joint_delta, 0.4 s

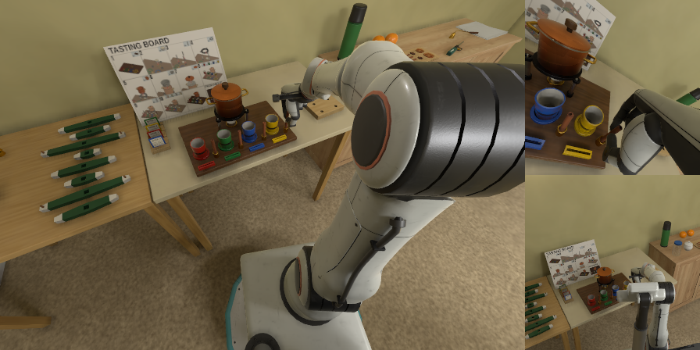R joints 12 2 118 17 26 -39, 627 -61 78, 6 1 -100, 100 3 6, 0, tips 24 51 155, 26 79 157, 9 64 89, -14 60 80, -31 59 73. Torso joints 358. Base. Camera 12 144 614, 57 -10 -82, -17 -99 0

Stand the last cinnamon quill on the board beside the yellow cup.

R500508508520483487500t501505498i501494497m500500500r500500500l501500500 B500500500
